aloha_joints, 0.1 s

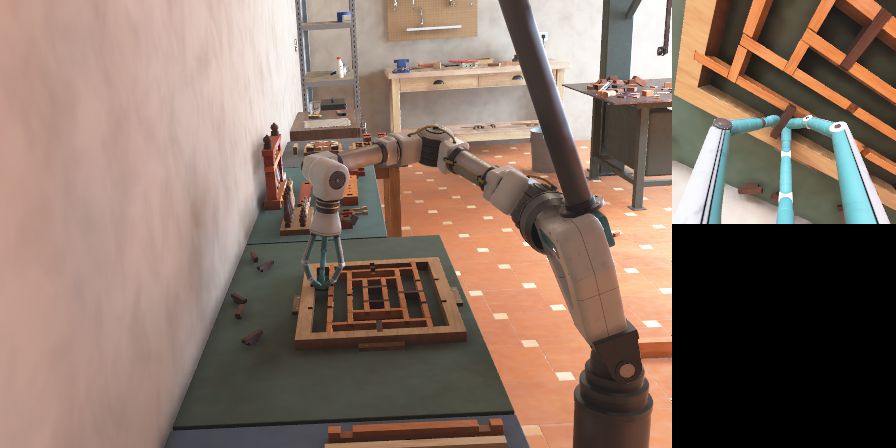R joints 141 57 -119 94 -80 82 123, 649 -302 30, 14 -4 -99, 0 100 -4, 6, tips 0 -13 198, 4 6 196, -4 6 197. Torso joints 126. Base. Camera 548 1380 710, 3 -96 -29, -100 -1 -6
[2.453, 0.989, -2.077, 1.646, -1.399, 1.423, 2.148, 0.03, 0.000, -0.013, 0.198, 0.004, 0.006, 0.196, -0.004, 0.006, 0.197, 0.126, 0.000, 0.000, 0.000]

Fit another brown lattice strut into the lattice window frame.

[2.440, 0.972, -2.080, 1.619, -1.385, 1.435, 2.156, 0.10, 0.000, 0.009, 0.190, -0.015, -0.009, 0.185, 0.015, -0.013, 0.185, 0.126, 0.000, 0.000, 0.000]
